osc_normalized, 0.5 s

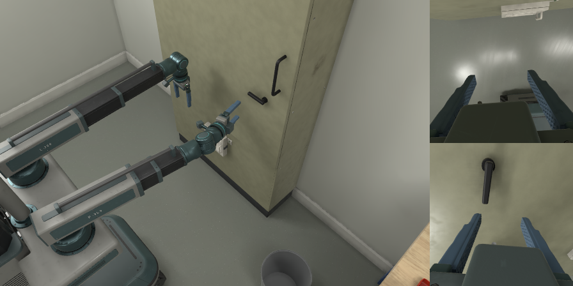R 800 -187 931, 94 27 -19, -17 -10 -98, 62. L 793 170 738, 0 0 -100, 0 -100 0, 80. Camera 81 -868 1981, 41 46 -79, 74 -68 -2

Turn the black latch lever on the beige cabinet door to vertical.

[-0.002, 0.012, 0.095, 0.096, -0.079, -0.089, -0.54, -0.001, 0.002, -0.002, 0.000, 0.000, 0.000, -1.00]
